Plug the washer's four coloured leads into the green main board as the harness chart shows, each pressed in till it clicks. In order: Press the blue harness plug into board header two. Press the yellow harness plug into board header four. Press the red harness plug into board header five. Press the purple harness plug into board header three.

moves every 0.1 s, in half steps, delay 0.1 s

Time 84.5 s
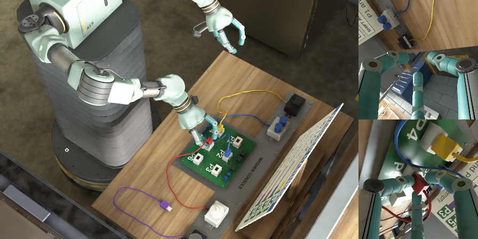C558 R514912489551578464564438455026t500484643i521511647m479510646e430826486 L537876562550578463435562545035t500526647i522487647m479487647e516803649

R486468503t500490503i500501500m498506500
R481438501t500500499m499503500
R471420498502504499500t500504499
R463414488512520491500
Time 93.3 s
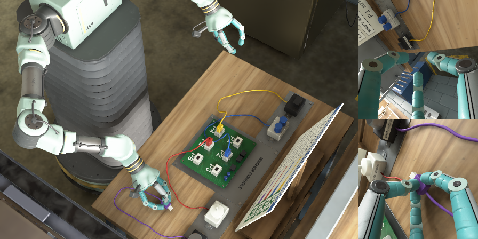C558 R478917435555569453446573542010t500494640i516504644m484503644e381848463 L537876562550578463436562545035t500526647i522487647m479487647e516803649

R520428518462448536500
R526430522456440543500t500505497i470492481m530492481e534436510
R530436527451432547500m530492480e534450510
R535444529450430549500e537458512
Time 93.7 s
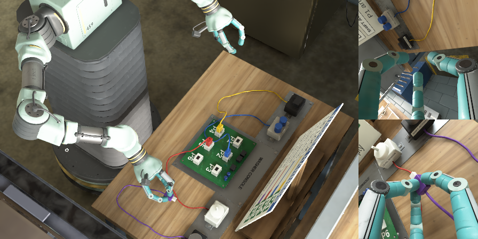C558 R482905438555570454424565508010t500494640i516504644m484504644e384836464 L537875562550578463436562545035t500526647i522487647m479487647e515803649

R537450531448426550500e542464514 Le505508496
R540456532448426550500e551462517
R541462534448424548500t500505498i470493480e550466517
R542468535448424548500t500504498e550472517
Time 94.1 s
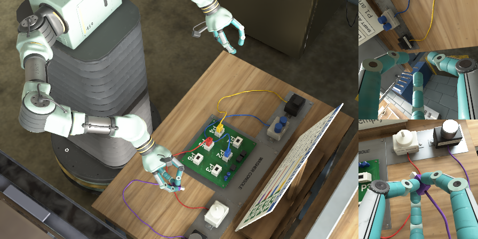C558 R488898442554572456417536458010t500494640i516504644m484504644e390829466 L537876562550578463436562545035t500526647i522487647m479487647e516803649

R542472535450422547500m531492480e550480517
R543474535450422547500i469492480e550486517
R546478536450420547500m531492479e550488519
R546484536449420545500e553490520
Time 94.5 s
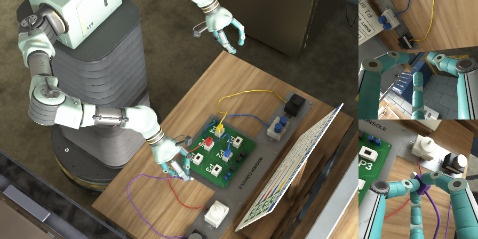C558 R496893448553574458441497419010t500494640i516504644m484504644e397825469 L537876562550578463436562545035t500526647i522487647m479487647e516803649

R547488538449420545500i469492479e556490523
R547492538450420543500t500503499e556494523
R547498540450420543500m532493479e562494528
R547502540452422542500e559504526
